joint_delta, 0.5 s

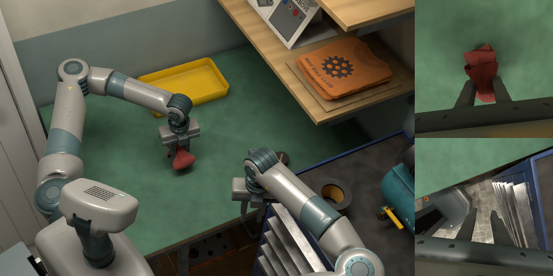R joints 110 29 -90 117 -71 90 43, 483 -78 192, 0 0 -100, 72 -70 0, 34. L joints 99 56 -101 118 92 -85 131, 526 300 48, 0 0 -100, 94 -35 0, 32. Torso joints 571. Base. Camera -115 -509 1449, 43 45 -78, 75 -66 3

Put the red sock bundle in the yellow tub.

R500500500500500500500500 L541540506344537453321499 B500500500
